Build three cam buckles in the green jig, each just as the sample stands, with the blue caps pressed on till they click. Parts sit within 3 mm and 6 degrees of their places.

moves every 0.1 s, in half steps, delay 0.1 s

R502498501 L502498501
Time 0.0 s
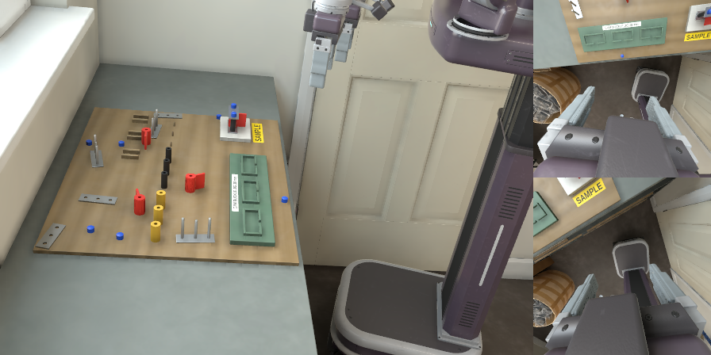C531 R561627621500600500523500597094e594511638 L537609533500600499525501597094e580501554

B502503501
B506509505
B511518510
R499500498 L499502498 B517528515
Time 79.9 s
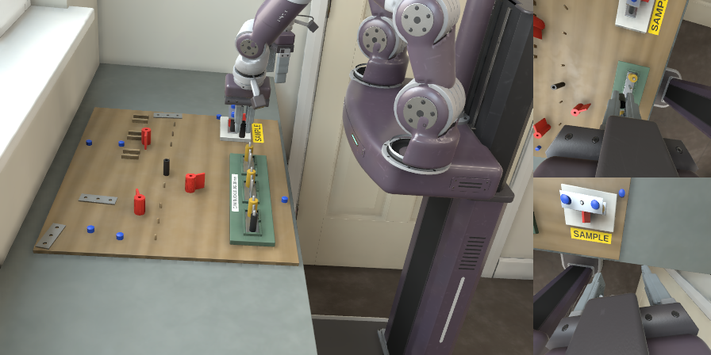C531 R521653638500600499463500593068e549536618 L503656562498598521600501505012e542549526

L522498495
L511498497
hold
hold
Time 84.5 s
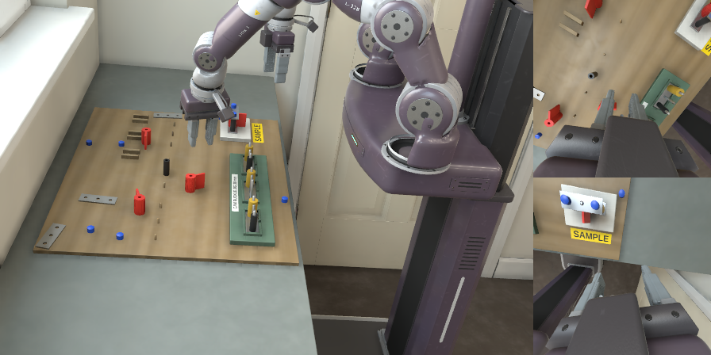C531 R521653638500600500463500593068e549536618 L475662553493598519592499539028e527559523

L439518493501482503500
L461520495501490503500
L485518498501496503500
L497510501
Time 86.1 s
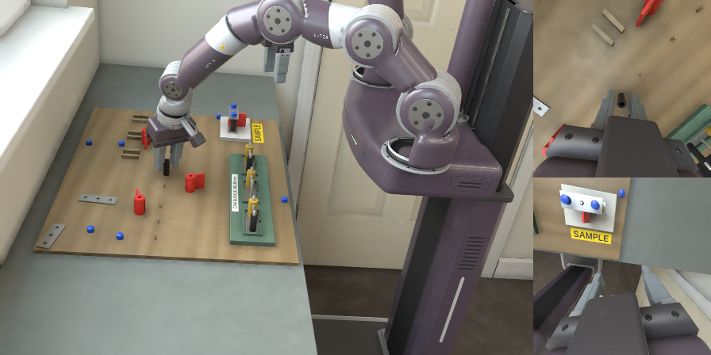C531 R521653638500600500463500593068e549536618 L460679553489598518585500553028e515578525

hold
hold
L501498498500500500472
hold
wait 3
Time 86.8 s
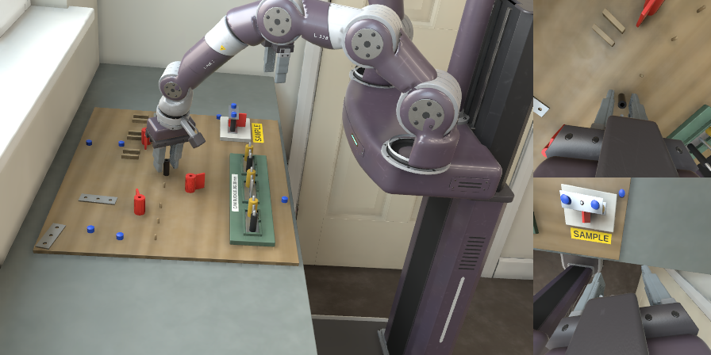C531 R521653638500600499463500593068e549536618 L459679552489598518585500553027e515578525

hold
hold
hold
L503482499
L503462499
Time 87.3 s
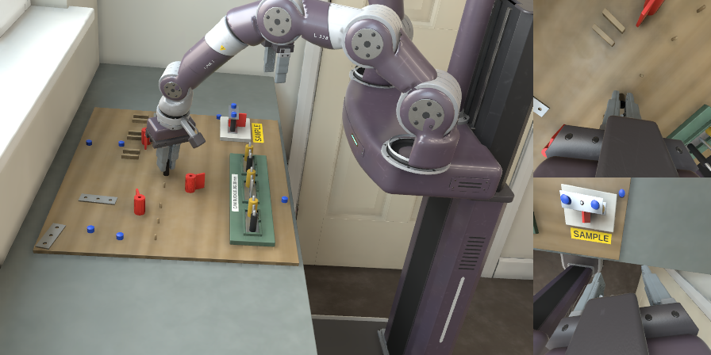C531 R521653638500600499463500593068e549536618 L459679552489598518585500553012e515578525

L504434498500502500500
L508412495500506500500
L536416484500514500500
L567434471501522498500
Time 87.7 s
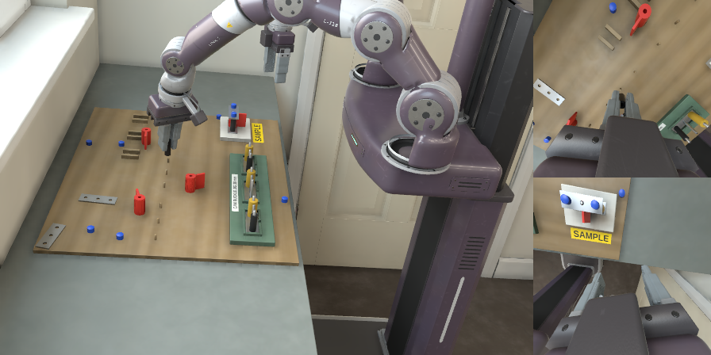C531 R521653638500600499463500593068e549536618 L461664552489598518587501550012e519569523

L591460462499530497500
L602484457498534499500
L608494454500536500500
L608496454499536497500
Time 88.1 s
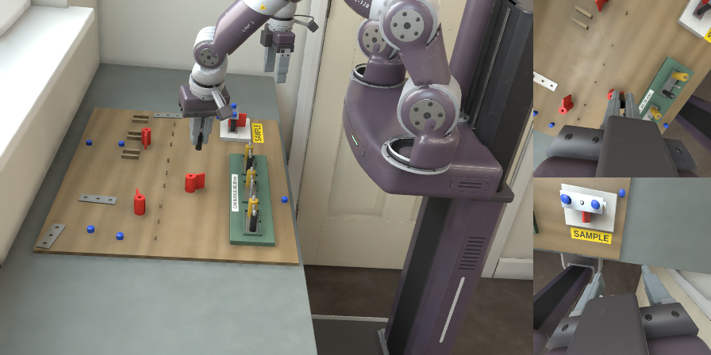C531 R521653638500600499463500593068e549536618 L481657544493598520596501529012e531554518

L598498459499530497500
L586498464499524497500
L571498469498518499500
L558498475498512499500
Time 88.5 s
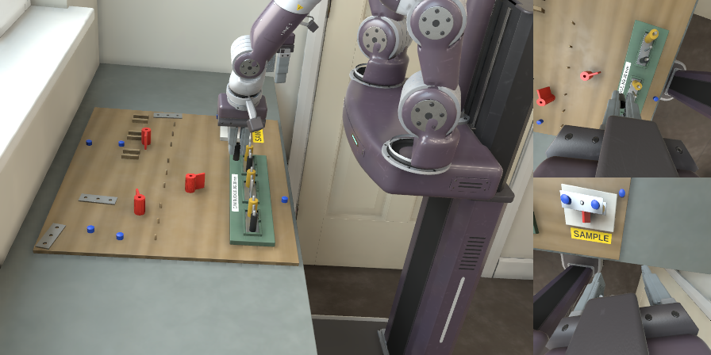C531 R521653638500600499463500593068e549536618 L501656536498598521600500508012e542546512

L538498484501508498500
L522500490
L510500495
hold
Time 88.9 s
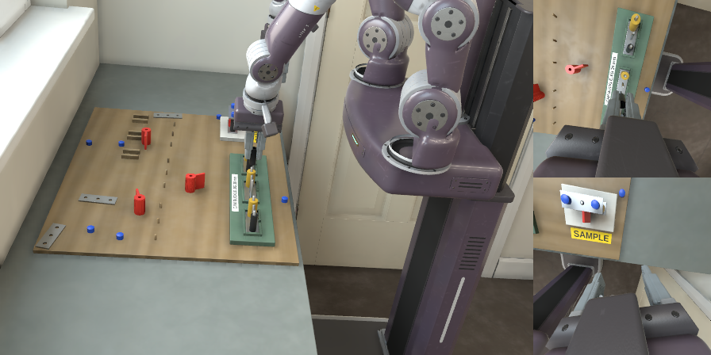C531 R521653638500600499463500593068e549536618 L508656533499598522600500504012e547544510

hold
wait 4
L503504495
L504512490499500502500
L504520486
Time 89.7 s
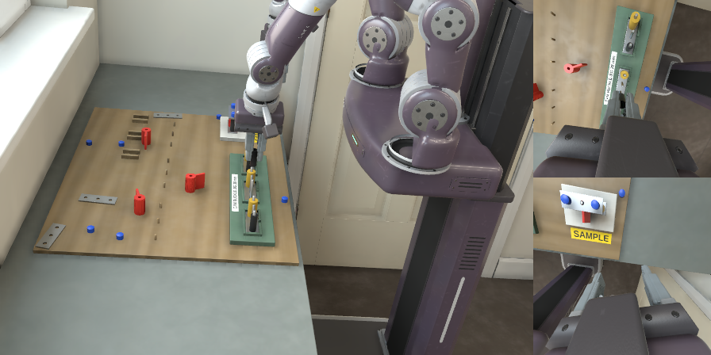C531 R521653638500600500463500593068e549536618 L508657532499598521600500504012e547544510

L505524484
L504522486499500502500
L502520489
L501514494
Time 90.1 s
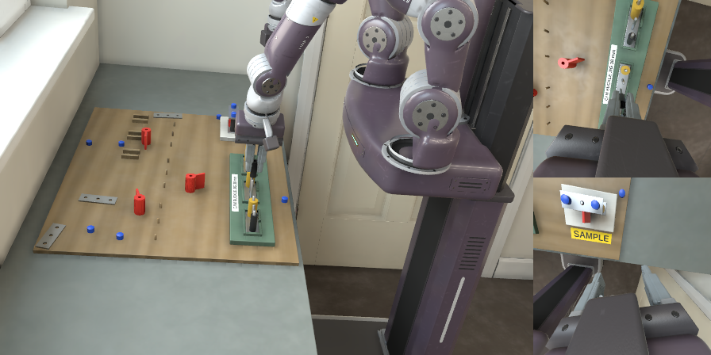C531 R521653638500600500463500593068e549536618 L509662529499598521600501504012e545547509

L501508498
L503504499
L503502499
hold
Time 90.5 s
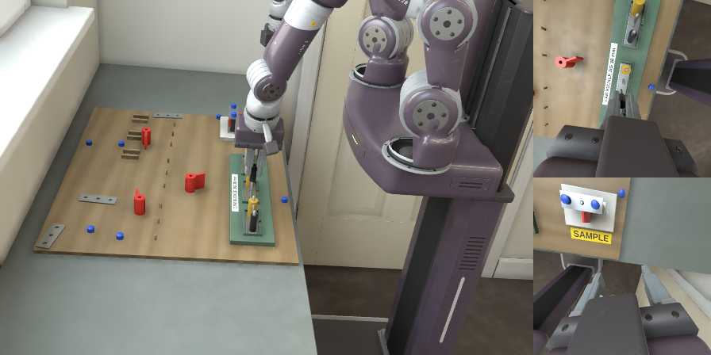C531 R521653638500600499463500593068e549536618 L509664529498598521600501504012e543548509

hold
L501510498
L504522498
L501530498
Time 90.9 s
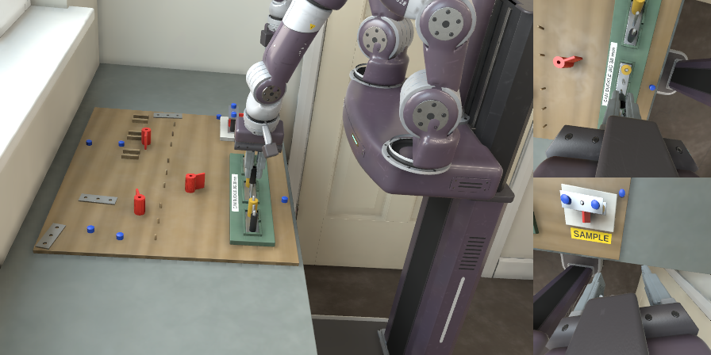C531 R521653638500600500463500593068e549536618 L509666529499598521600501503012e543549510

L501536498
L501534498
L504526498
L504516498
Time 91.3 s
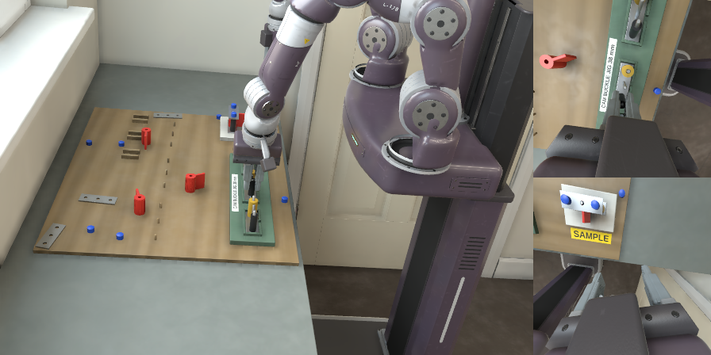C531 R521653638500600500463500593068e549536618 L508674529499598521600501503012e539555510

L501510498
hold
hold
L502500497500500500512
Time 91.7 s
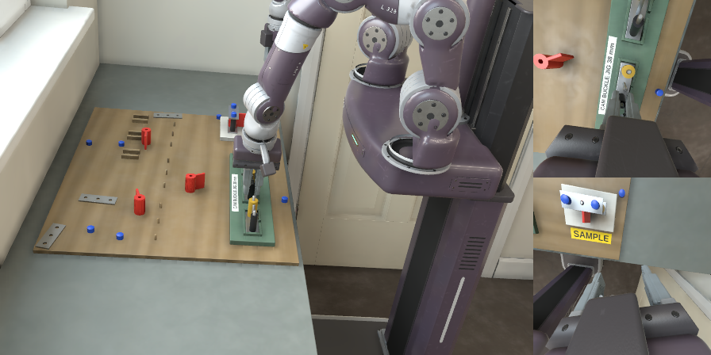C531 R521653638500600500463500593068e549536618 L508676529498598521600501504012e538557511

hold
hold
hold
hold
L502498501
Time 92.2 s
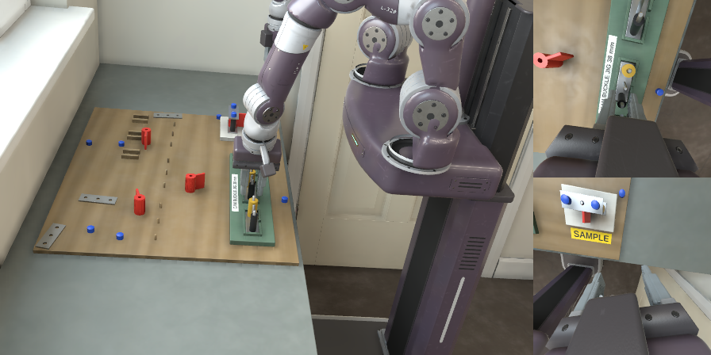C531 R521653638500600500463500593068e549536618 L508676529499598521600501504024e538557511

hold
hold
hold
L501484498500498500535
L500466500
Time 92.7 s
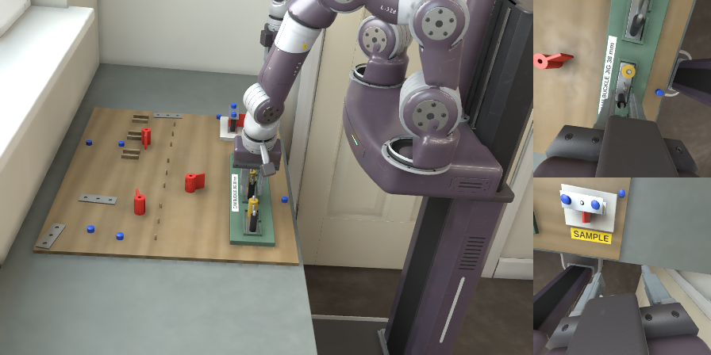C531 R521653638500600500463500593068e549536618 L508676529499598521600501504024e538557511

L489446503497494501500
L472434506494488499500
L445452517489474498500
L418478527484460495500
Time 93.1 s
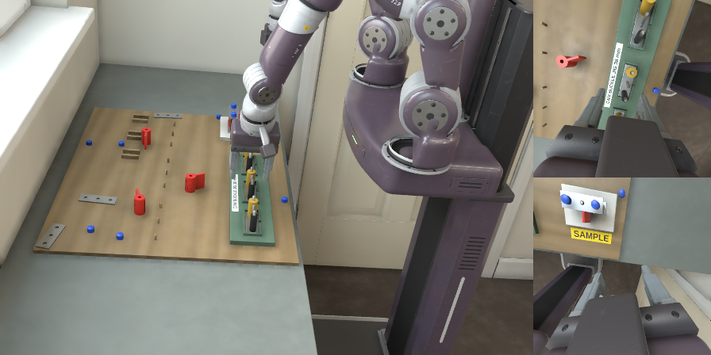C531 R521653638500600500463500593068e549536618 L505665530497598518600501509059e541549511

L405494528481454493500
L409504526483454494500
L427514523487464494500
L446520518490476496500
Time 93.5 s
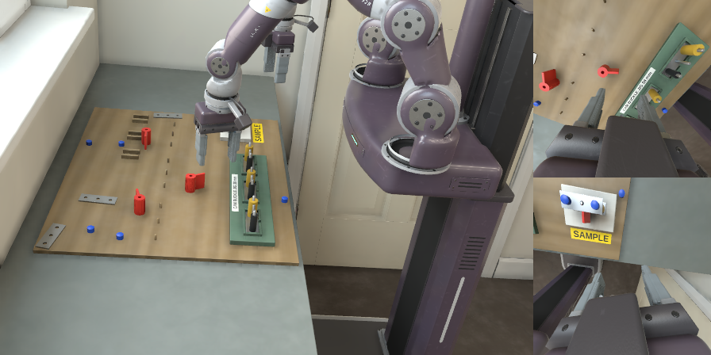C531 R521653638500600500463500593068e549536618 L486663536498600504591500540059e530554519

L469520512496486500500
L486518503
L498510499
hold
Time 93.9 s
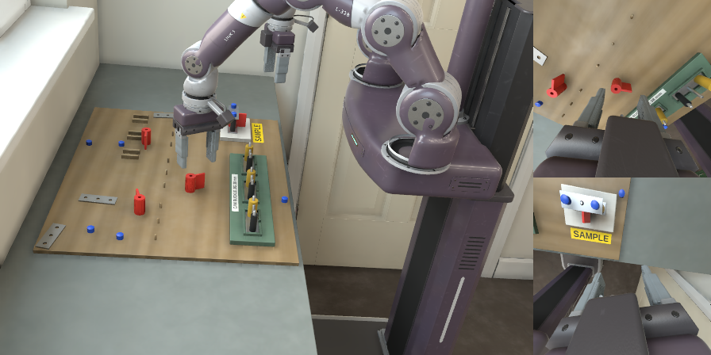C531 R521653638500600500463500593068e549536618 L477667539500600499586500551059e524561522

hold
hold
hold
L501514498
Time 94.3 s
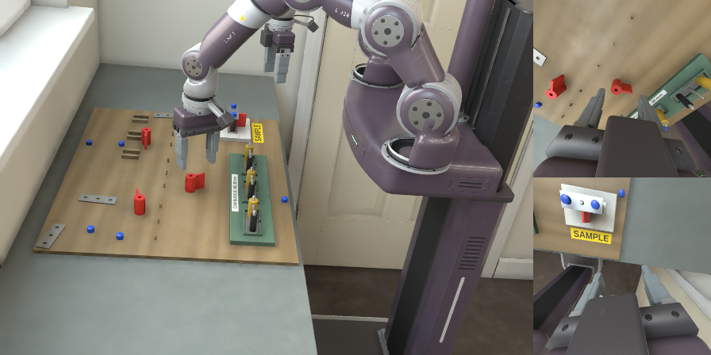C531 R521653638500600499463500593068e549536618 L477668539500600500586500551059e524562522

L501530498
L501542498
L501544498
L501536498
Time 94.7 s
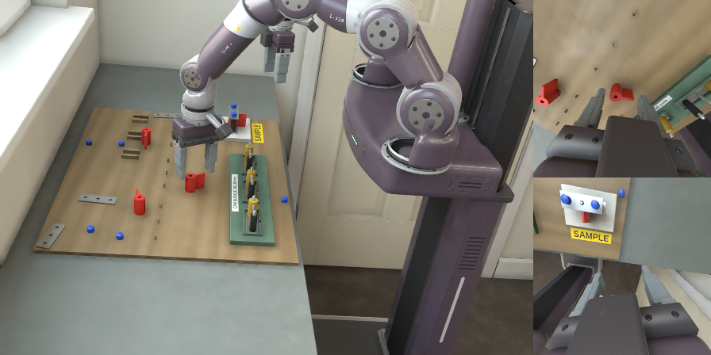C531 R521653638500600500463500593068e549536618 L477675539500600500586500551059e521566523

L501522498
hold
L504500498
hold
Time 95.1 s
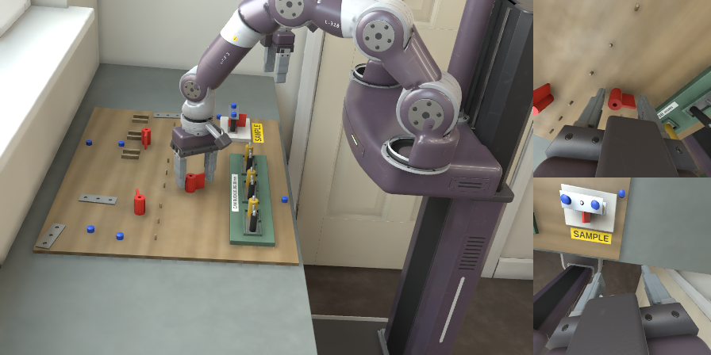C531 R521653638500600500463500593068e549536618 L477679539500600500586500551059e520570524

hold
L501498498500502500460
L501498498500502500460
L503498499500500500460
